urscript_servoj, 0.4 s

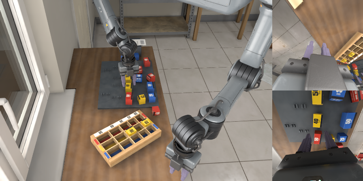R joints 14 64 -89 114 -23 -47 55, 124 -285 102, 0 0 -100, -79 61 0, 45. L joints 5 -2 2 92 -21 -97 20, 460 213 204, 0 0 -100, 0 -100 0, 30. Torso joints 621. Base. Camera 895 374 946, -59 -46 -66, -63 78 1
servoj([0.2512, 1.1153, -1.5504, 1.9831, -0.4077, -0.8240, 0.9520]) # right
rq_move(132) # right
servoj([0.0923, -0.0426, 0.0266, 1.6000, -0.3673, -1.6991, 0.3447]) # left
rq_move(173) # left
set_torso([0.621])
set_base([0.000, 0.000, 0.0000])

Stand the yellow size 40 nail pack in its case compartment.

servoj([0.1513, 1.1534, -1.5505, 1.9422, -0.2412, -0.7702, 1.0841]) # right
servoj([0.0916, -0.0413, 0.0243, 1.6004, -0.3669, -1.6983, 0.3465]) # left
set_base([0.000, 0.000, -0.0001])
